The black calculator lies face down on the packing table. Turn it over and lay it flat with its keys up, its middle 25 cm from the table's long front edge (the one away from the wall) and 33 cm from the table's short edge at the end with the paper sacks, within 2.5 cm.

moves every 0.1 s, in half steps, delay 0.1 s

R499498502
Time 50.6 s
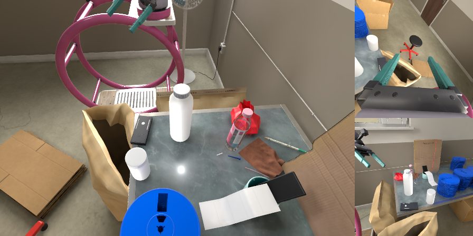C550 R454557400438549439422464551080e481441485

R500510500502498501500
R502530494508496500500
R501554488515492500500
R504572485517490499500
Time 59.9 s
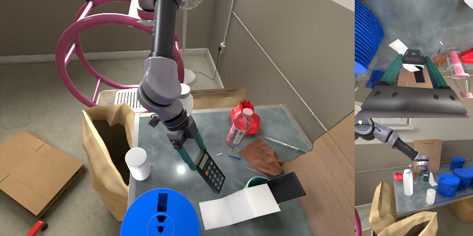C550 R518624314546584470553501585062e492517415

R502500501499502496500
hold
hold
R495508503500498500509
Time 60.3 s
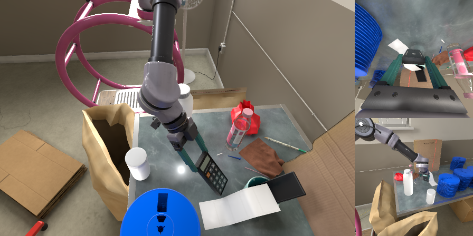C550 R518624314547583470554500584062e492517414

R490520505
R482532511501500502500
R477536516503500505500
R470542518503500505500
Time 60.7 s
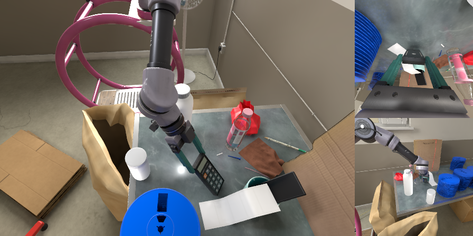C550 R515630316546584471553500585062e491521413

R467546522505500506500
R469550522504500507500
R474552519504500507500
R479552515504500507500
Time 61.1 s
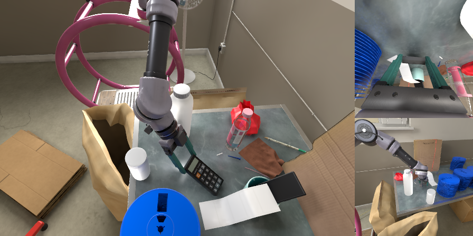C550 R509641319542587474553500585062e490526412

R482550511504500507500
R490542507504500507500
R492534506
R497522503501500502500
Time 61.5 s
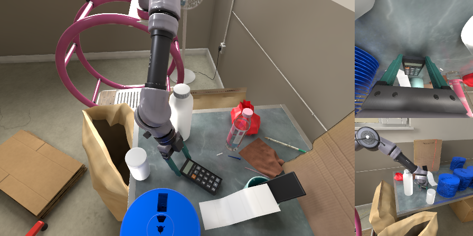C550 R507651321538589476553500585062e491533411

R497512503501500502500
R499502502
hold
hold
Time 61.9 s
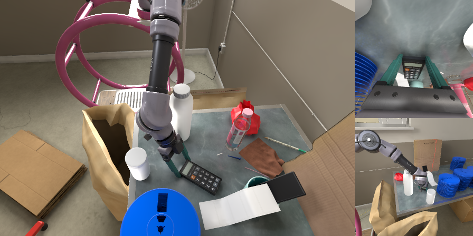C550 R506653321537590477553500585062e492535411

R499498502500500500518
hold
hold
hold
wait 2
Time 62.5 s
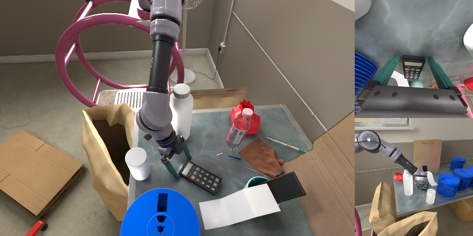C550 R506653321537590477553500585080e492535411

R498490501
R498478501
R498464501e495474503
R499450502
R498438501
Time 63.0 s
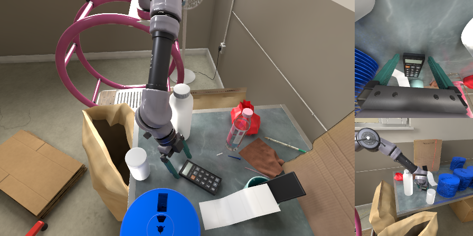C550 R506648321537590477553500585080e492529412

R501428502
R499428504
R499430502
R498440501
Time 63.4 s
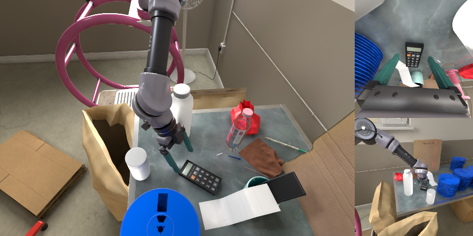C550 R506636321537590476553500585080e493521414

R498448501
R498466501
R499484502
hold
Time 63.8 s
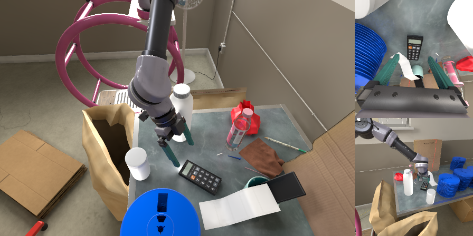C550 R506626321537590477553500585080e494514416

hold
hold
hold
hold
